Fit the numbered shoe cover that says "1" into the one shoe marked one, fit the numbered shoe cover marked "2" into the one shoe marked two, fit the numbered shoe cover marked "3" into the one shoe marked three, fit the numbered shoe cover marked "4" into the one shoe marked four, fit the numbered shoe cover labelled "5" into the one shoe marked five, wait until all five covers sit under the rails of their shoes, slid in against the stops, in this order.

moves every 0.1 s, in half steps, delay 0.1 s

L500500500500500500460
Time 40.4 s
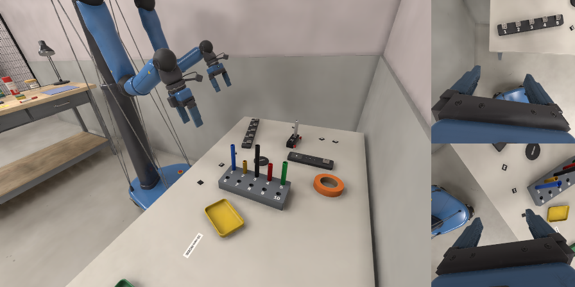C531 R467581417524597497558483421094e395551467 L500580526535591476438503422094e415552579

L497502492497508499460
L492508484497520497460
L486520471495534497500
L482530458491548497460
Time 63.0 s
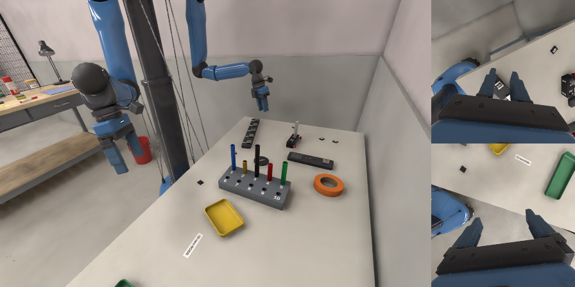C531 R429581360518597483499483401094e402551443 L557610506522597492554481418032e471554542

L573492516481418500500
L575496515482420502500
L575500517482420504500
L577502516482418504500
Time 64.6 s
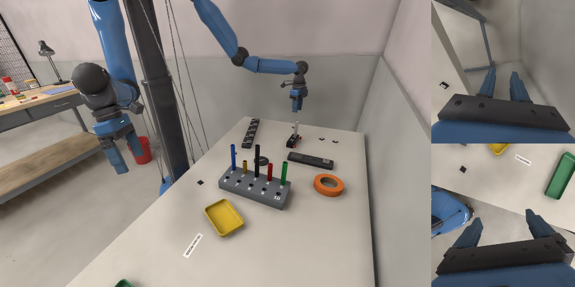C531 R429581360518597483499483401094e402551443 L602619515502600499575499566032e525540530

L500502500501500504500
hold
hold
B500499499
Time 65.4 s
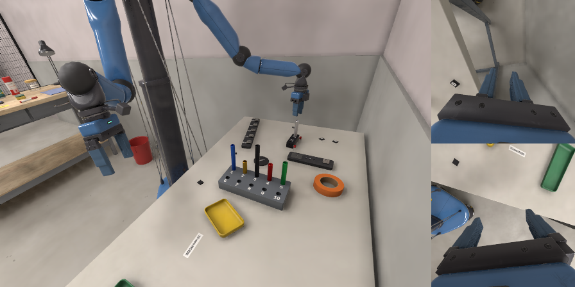C531 R415580354516597481493482402094e391551437 L597621497500600499579501561032e521539516

B504476477
B502491491
B504501498
B509504498
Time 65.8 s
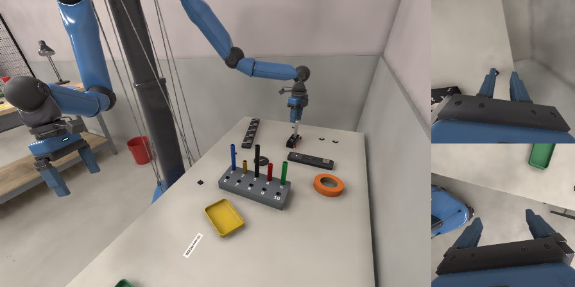C531 R403581347516597481489483402094e384551433 L591619483501600500582499557032e518539506

B515503496
B520503494
B525502491
B528502490
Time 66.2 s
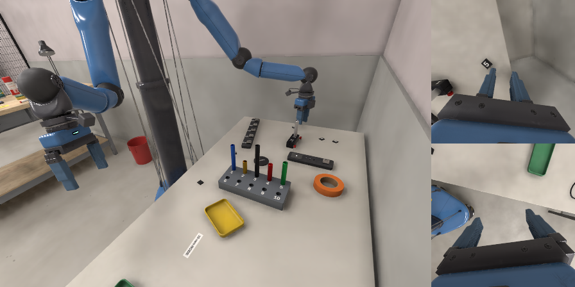C531 R407581342515597481487483402094e389551428 L597620474500600500583500556032e524539498

B531502490
B532504490
B533505489
B533505489
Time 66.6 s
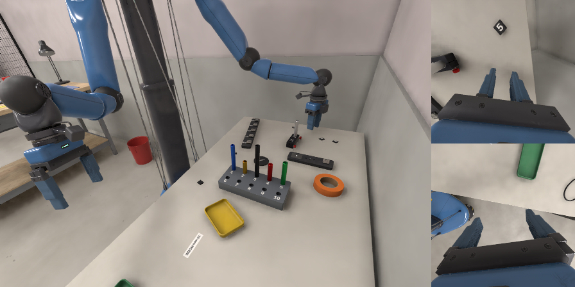C531 R411580332515597480484483403094e396551418 L606620457500600500585500553032e533539483

B533504489
B531504489
B528503490
B524502492
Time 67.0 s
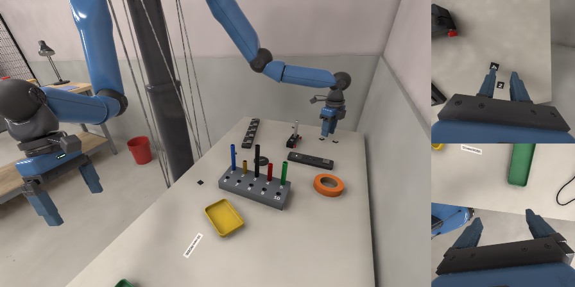C531 R414581319514597480480483403094e403551408 L614620438500600500587500550032e542539469

B520502494
B516503495
B511502496
hold
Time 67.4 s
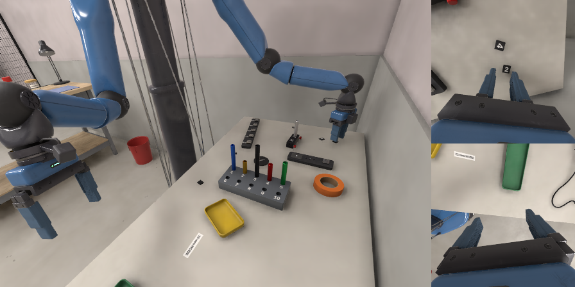C531 R416581316514597480479483404094e406551403 L617620432500600500587500549032e546539462

hold
hold
hold
hold
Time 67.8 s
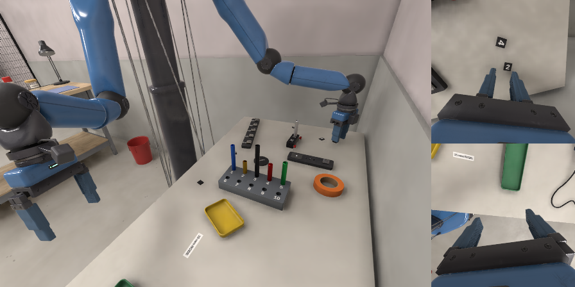C531 R416581316514597480479483404094e406551403 L617619432500600500587500549032e546539461

hold
hold
hold
hold
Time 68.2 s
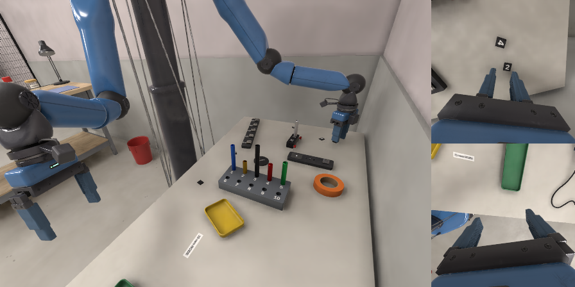C531 R416581316514597480479483404094e406551403 L617620431500600500587500549032e546539461

hold
L503506501
L507512502
L509516501500498500500
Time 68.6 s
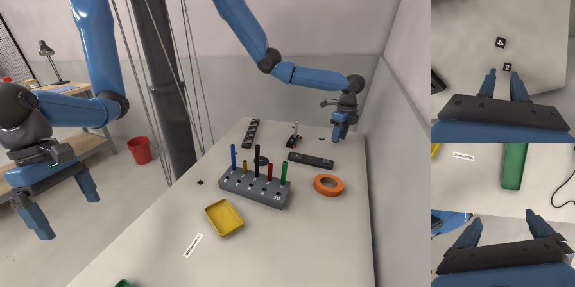C531 R416581316514597480479483404094e406551403 L618621432500600500587500549032e547538461

L508516499
L506512500
L503510501
L500508500
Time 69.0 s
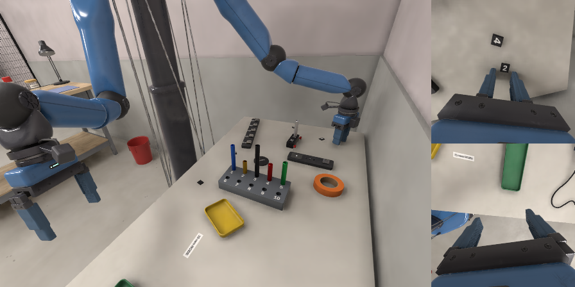C531 R416581316514597480479483404094e406551403 L619624432500600500587500550032e550536460

L500504500
L500502500
hold
hold
L500500500500500500468
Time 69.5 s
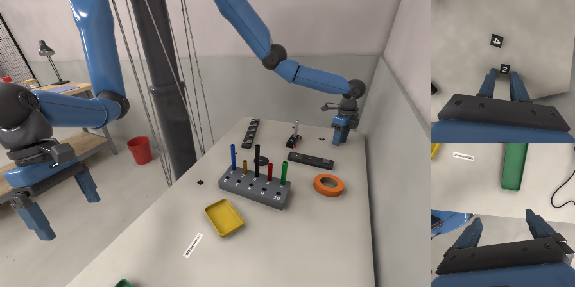C531 R416581316514597480479483404094e406551403 L619625432500600500587500550032e551535460

hold
hold
hold
hold
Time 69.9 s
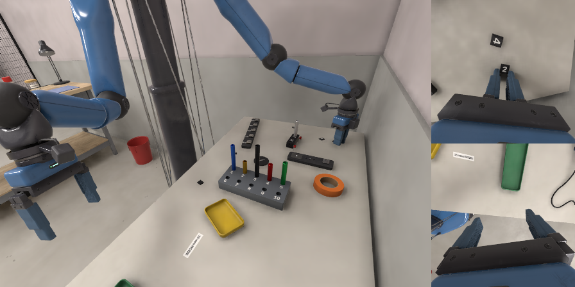C531 R416581316514597480479483404094e406551403 L619625432500600500587500550017e551535460

hold
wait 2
L500490500
L500478500
L500466500
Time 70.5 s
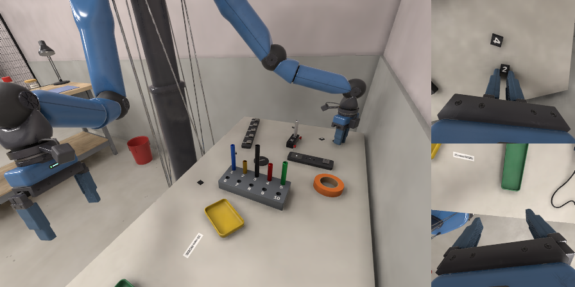C531 R416581316514597480479483404094e406551403 L619622432500600500587500550017e550536460

L498452501
L498436501
L500426500499502498500
L499434492497510491500
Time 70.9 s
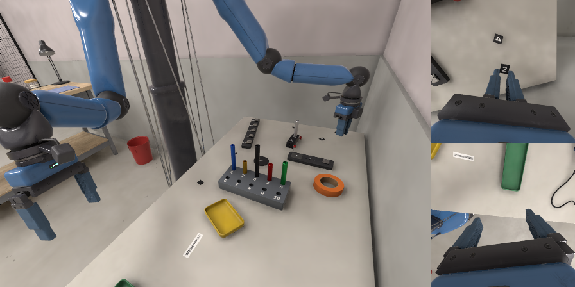C531 R416581316514597480479483404094e406551403 L619609432502600499587499549017e545540462

L497452484494522483500
L483468487494534481500
L465476491496544482500
L447484492501554483500
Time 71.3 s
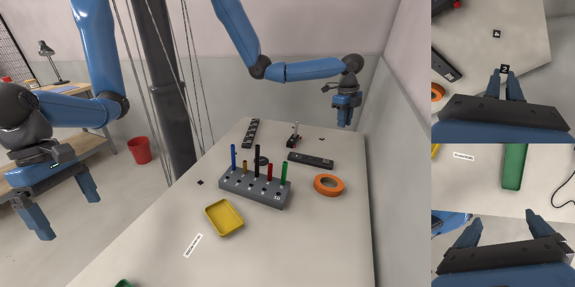C531 R416581316514597480479483404094e406551403 L615601429514599493596488527017e534546466

L433488495503560484500
L418492500506568485500
L406496502510576486500
L400500504513582487500
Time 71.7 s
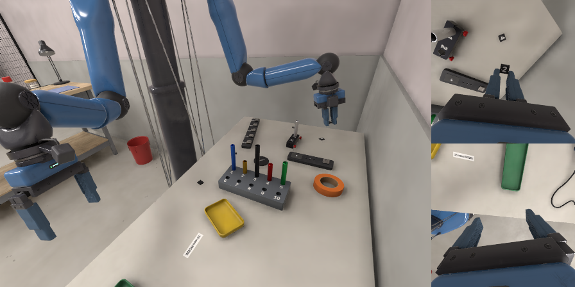C531 R416581316514597480479483404094e406551403 L598599429521597489594477475017e515553473

L396502505514584491500
L394506506515582493500
L395508508515582495500
L396512510516582497500
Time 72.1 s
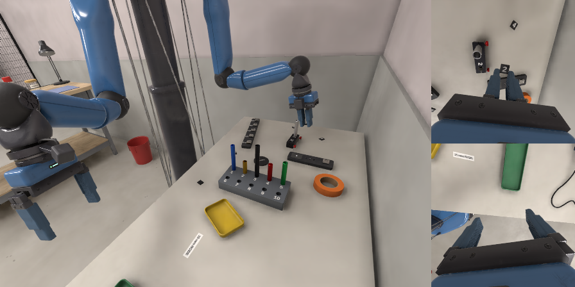C531 R416581316514597480479483404094e406551403 L574599430520597487558478421017e497555483

L394514510516582497500
L396516511516584499500
L397518513515584501500
L398522515514582504500
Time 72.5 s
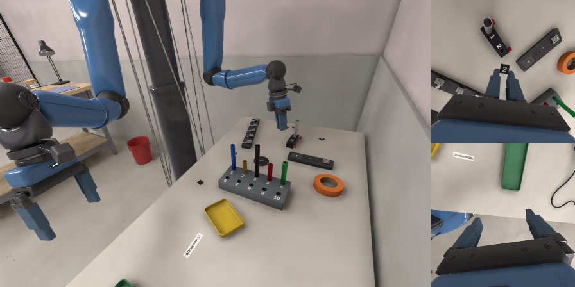C531 R416581316514597480479483404094e406551403 L551603433513598488498489401017e485553494

L400524516515580506500
L413526516515572506500
L425526516513560506500
L442524517511544507500
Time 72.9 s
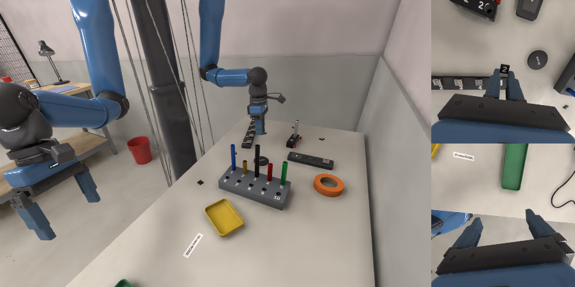C531 R416581316514597480479483404094e406551403 L531608437505600495446498416017e482550505

L458522514508530506500
L472518511506518506500
L484512508506510504500
L492506503
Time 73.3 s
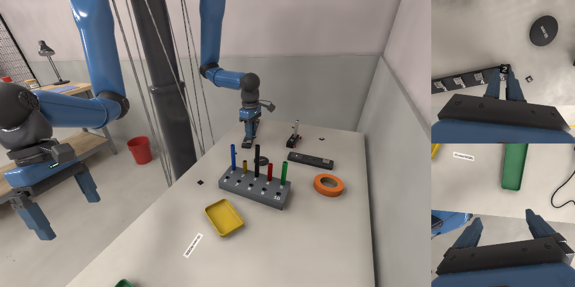C531 R416581316514597480479483404094e406551403 L524612439500600500432500426017e483549508

hold
hold
B500500501
B498501509
B495503523
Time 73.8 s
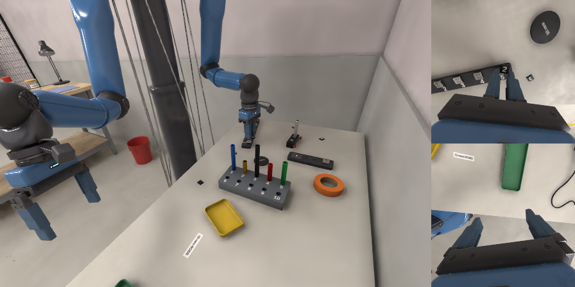C531 R418581316514597480480483403094e407551403 L524613440500600500433500426017e483549509

B491504538
B488505551
B486506560
B486507565
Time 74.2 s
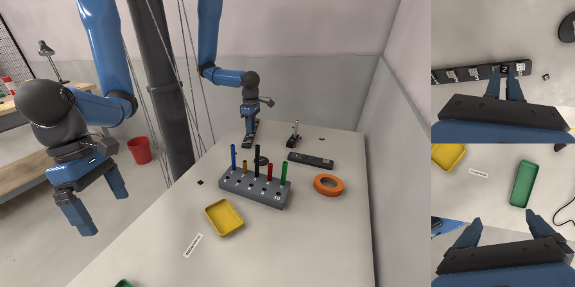C531 R441581319517597482495483402094e417551403 L527613458500600500445500416017e477549520

B485506567
B486506563
B488505554
B491504543
